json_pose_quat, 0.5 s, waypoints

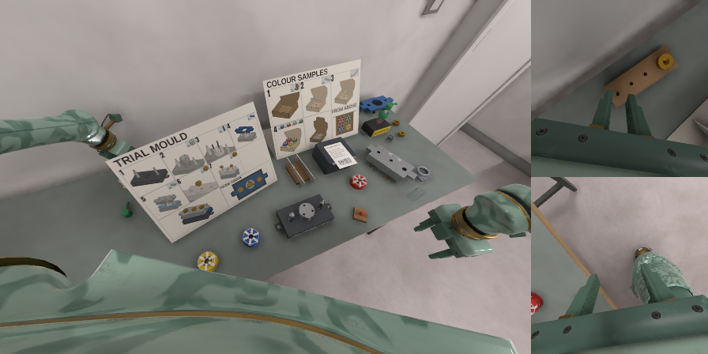R 339 -395 93, -1 0 -100, -96 -28 1, 63. L 465 573 75, 29 -6 -96, -24 -97 -1, 21. Base. Camera 119 14 612, 55 11 -83, 19 -98 0
{"right": {"position": [0.339, -0.395, 0.093], "rotation": [0.004, 0.799, -0.601, -0.005], "gripper": 0.063}, "left": {"position": [0.465, 0.573, 0.075], "rotation": [0.011, 0.982, -0.119, 0.147], "gripper": 0.021}, "base": [0.000, 0.000, 0.000]}

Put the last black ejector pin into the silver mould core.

{"left": {"position": [0.465, 0.573, 0.038]}}
